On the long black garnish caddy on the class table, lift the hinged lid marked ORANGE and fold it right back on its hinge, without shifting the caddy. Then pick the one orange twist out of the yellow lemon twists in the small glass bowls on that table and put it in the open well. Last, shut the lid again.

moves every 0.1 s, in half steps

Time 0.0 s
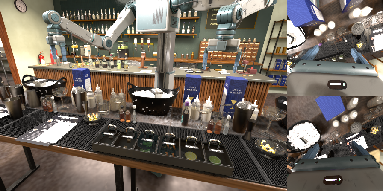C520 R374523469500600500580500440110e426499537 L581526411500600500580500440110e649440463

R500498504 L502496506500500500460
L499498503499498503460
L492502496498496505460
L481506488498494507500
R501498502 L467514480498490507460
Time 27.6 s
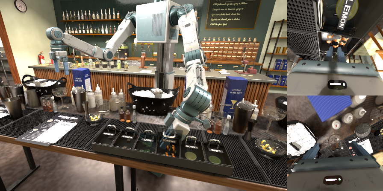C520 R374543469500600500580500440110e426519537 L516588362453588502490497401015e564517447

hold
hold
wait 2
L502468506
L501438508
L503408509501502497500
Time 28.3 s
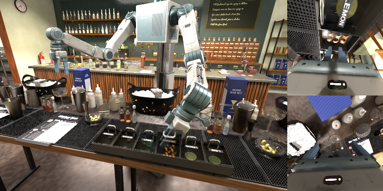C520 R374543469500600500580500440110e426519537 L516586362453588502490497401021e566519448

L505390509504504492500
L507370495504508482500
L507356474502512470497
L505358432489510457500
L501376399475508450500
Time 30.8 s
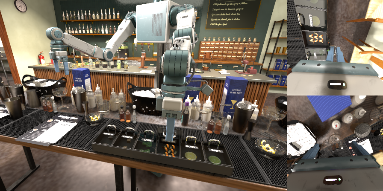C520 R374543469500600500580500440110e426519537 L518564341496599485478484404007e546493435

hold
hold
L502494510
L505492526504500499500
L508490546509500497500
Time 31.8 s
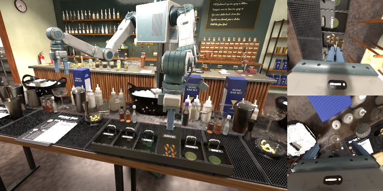C520 R374543469500600500580500440110e426519537 L522567360500600501477501403006e554511444

L520562582530498493500
L515566565528498494500
L512562551522498496500
L510548533514498497500
L506534523
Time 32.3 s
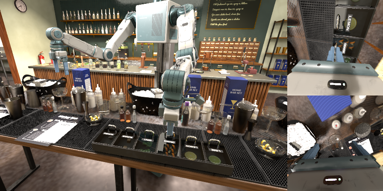C520 R374543469500600500580500440110e426519537 L524580371504598517478517404006e554515447

L506524515
L504518511
L504520511
L504524511
L503524509
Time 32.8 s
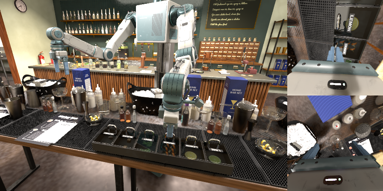C520 R374543470500600500580500440110e426519537 L525582372504599517478517404006e553515447

L503520509
hold
hold
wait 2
L503504509502502499508
L503494509
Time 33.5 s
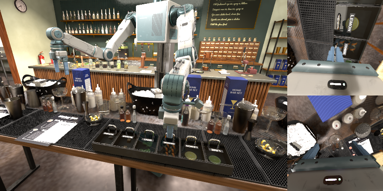C520 R374543470500600500580500440110e426519537 L525583372504599517478517404006e553515447

L502478506
L502460499
L500442494
L498432490498500501500
L495422487494500502500
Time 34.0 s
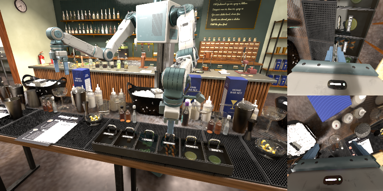C520 R374542469500600500580500440110e426519537 L525576371504598517478518404014e555515447

L495412481490500502540
L494408479486500503540
L494408479486500503540
L496422482488500502540
L495440487492500503531
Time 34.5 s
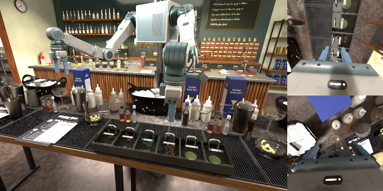C520 R374543469500600500580500440110e426519537 L524560367503600510478510403039e556514445

L498464494
L499482498498500501500
hold
hold
hold
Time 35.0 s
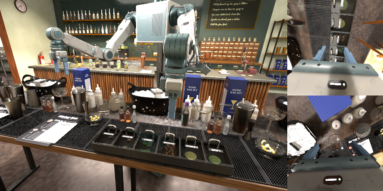C520 R374543469500600500580500440110e426519537 L523554365502600507478507403060e557513445

hold
hold
hold
hold
hold
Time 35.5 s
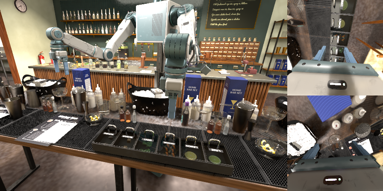C520 R374543469500600500580500440110e426519537 L523554365502600507478507403060e557513445

done
